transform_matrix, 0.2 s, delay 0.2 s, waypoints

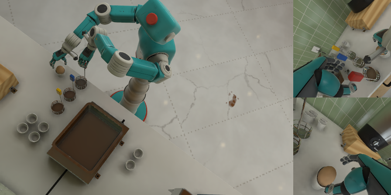R 476 -41 93, 3 23 -97, 97 24 9, 53, tips 10 -1 82, 15 63 83, 4 63 83, -6 27 44, -14 26 40. L 356 13 225, 0 0 -100, -72 -70 0, 40, tips 10 -6 82, 14 -56 83, 3 -55 83, -8 -57 80, -19 -58 72. Camera 414 584 1295, -28 -31 -91, -96 18 23
right matrix: -0.252 0.967 0.034 0.476 0.945 0.238 0.226 -0.041 0.210 0.089 -0.974 0.093; gripper: 0.053; thumb: 0.010 -0.001 0.082; index: 0.015 0.063 0.083; middle: 0.004 0.063 0.083; ring: -0.006 0.027 0.044; little: -0.014 0.026 0.040
left matrix: 0.695 -0.719 0.001 0.356 -0.719 -0.695 0.004 0.013 -0.002 -0.004 -1.000 0.225; gripper: 0.040; thumb: 0.010 -0.006 0.082; index: 0.014 -0.056 0.083; middle: 0.003 -0.055 0.083; ring: -0.008 -0.057 0.080; little: -0.019 -0.058 0.072

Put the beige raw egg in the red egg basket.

right matrix: -0.245 0.969 0.032 0.475 0.948 0.233 0.216 -0.037 0.202 0.083 -0.976 0.071; gripper: 0.048; thumb: 0.010 0.004 0.083; index: 0.015 0.061 0.083; middle: 0.004 0.061 0.083; little: -0.013 0.026 0.039
left matrix: 0.696 -0.718 0.001 0.356 -0.718 -0.696 0.004 0.013 -0.003 -0.004 -1.000 0.200; gripper: 0.035; thumb: 0.010 -0.010 0.082; index: 0.014 -0.055 0.083; middle: 0.003 -0.054 0.083; ring: -0.008 -0.053 0.080; little: -0.019 -0.054 0.072
